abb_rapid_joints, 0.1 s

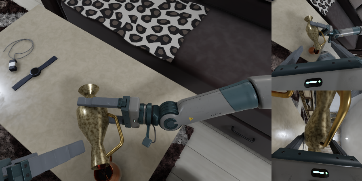R joints 74 0 -111 83 -70 -25 -117, 582 354 664, 25 97 -3, 10 1 100, 100. L joints 11 66 26 130 103 -98 45, 435 393 808, 35 -47 -81, -5 -88 48, 128. Torso joints 424. Camera 349 226 1206, 45 -6 -89, -17 -99 -2
T_ROB_R: MoveAbsJ [73.9,-0.4,-111.2,82.8,-69.6,-24.7,-116.9], vmax, fine, tool0;
T_ROB_R: g_MoveTo 99.8;
T_ROB_L: MoveAbsJ [10.8,66.4,25.8,130.0,102.9,-98.0,44.8], vmax, fine, tool0;
T_ROB_L: g_MoveTo 128.0;
Set_torso [424.3];

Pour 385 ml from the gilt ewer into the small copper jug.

T_ROB_R: MoveAbsJ [74.1,-0.4,-111.1,83.1,-69.4,-24.9,-117.4], vmax, fine, tool0;
T_ROB_R: g_MoveTo 89.5;
T_ROB_L: MoveAbsJ [10.7,66.4,25.9,130.1,102.9,-98.0,44.8], vmax, fine, tool0;
